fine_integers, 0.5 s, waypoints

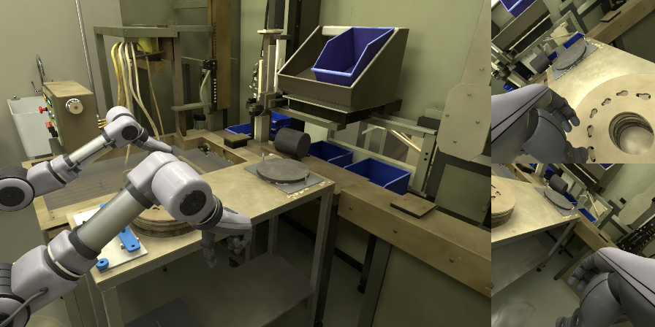R 729 -201 142, 1 0 -100, 94 34 1, 47, tips 15 16 124, 23 77 125, 5 78 125, -11 40 66, -27 37 59. L 741 283 116, 0 0 -100, -99 -17 0, 31, tips 15 -24 124, 23 -70 125, 5 -70 125, -11 -40 66, -27 -38 60. Base. Camera 499 -673 578, 46 79 -41, 87 -50 2
72869,-20060,14202,17998,25683,42,4704,1522,1570,12403,2324,7739,12534,500,7807,12510,-1128,3990,6634,-2698,3727,5932,74150,28268,11627,-24007,20235,-23,3129,1516,-2353,12447,2254,-6996,12519,500,-6967,12503,-1129,-3990,6603,-2703,-3755,5977,0,0,0

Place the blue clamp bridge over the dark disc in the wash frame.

72942,-20006,14237,17996,25679,46,4705,1573,1629,12404,2296,7710,12529,500,7797,12511,-1145,3988,6643,-2723,3721,5941,74225,28322,11679,-24001,20231,-37,3139,1565,-2351,12459,2279,-7037,12528,500,-6985,12510,-1116,-3972,6611,-2667,-3740,5988,-11220,-3887,-277
